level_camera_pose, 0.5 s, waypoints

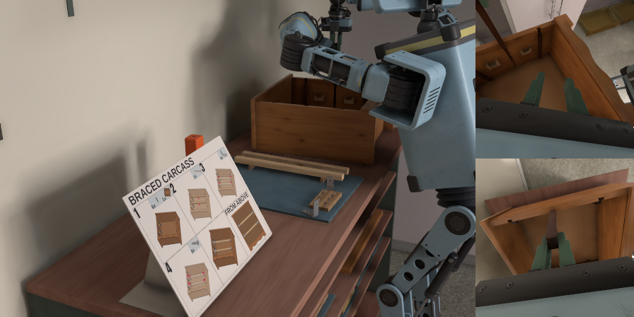R 383 428 2283, 0 100 0, 91 0 -41, 13. L 350 439 2095, 63 71 31, 43 1 -90, 34. Base. Camera 750, -1 36 93, 100 2 0
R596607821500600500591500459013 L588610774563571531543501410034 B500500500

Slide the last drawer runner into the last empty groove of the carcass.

R596635821500600499591500459000
